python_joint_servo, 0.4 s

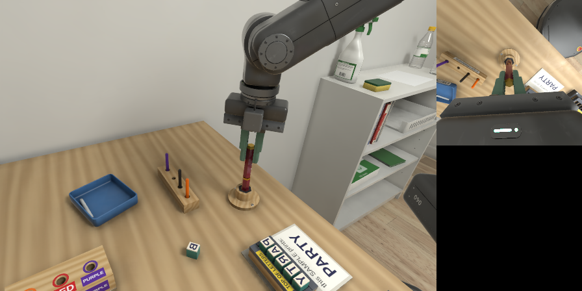R joints -4 42 84 0 54 -76, 576 -28 122, 0 0 -100, -99 17 0, 15. Torso joints 442. Camera 615 427 414, 5 -85 -52, -99 -9 6
arm.servo_j([-0.071, 0.727, 1.467, 0.001, 0.948, -1.334])
arm.gripper.move(0.015)
torso.move(0.442)

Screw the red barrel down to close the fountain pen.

arm.servo_j([-0.071, 0.727, 1.469, 0.001, 0.944, -0.636])
arm.gripper.move(0.010)
